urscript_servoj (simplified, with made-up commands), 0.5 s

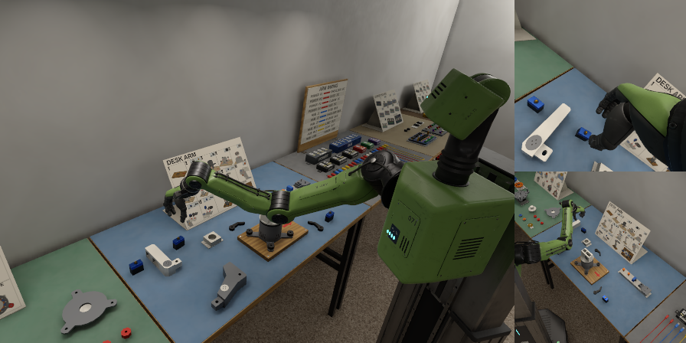R joints 42 30 74 -90 39, 620 -468 169, 0 0 -100, 59 -81 0, 44, tips 15 17 124, 23 76 125, 6 76 125, -10 40 66. Torso joints 712. Base. Camera 600 458 826, -24 -85 -46, -97 24 6
servoj([0.7293, 0.5265, 1.2969, -1.5673, 0.6725])
rq_move(139)
set_thumb([0.015, 0.017, 0.124])
set_index([0.023, 0.076, 0.125])
set_middle([0.006, 0.076, 0.125])
set_ring([-0.010, 0.040, 0.066])
set_torso([0.712])
set_base([0.000, 0.000, 0.0000])

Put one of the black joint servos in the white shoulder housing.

servoj([0.6914, 0.5347, 1.0886, -1.3269, 0.6842])
rq_move(191)
set_thumb([0.016, 0.026, 0.123])
set_index([0.024, 0.070, 0.125])
set_middle([0.006, 0.070, 0.124])
set_ring([-0.010, 0.040, 0.065])
set_base([0.000, 0.000, 0.0006])
